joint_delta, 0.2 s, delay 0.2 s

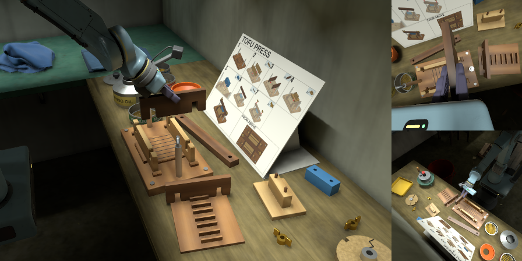R joints 2 12 -9 121 59 8 113, 569 -80 250, 68 -6 -73, -8 -100 1, 13. Torso joints 505. Camera 310 -851 669, 32 78 -54, 92 -38 0

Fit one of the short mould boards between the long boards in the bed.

R286508412528476433640487
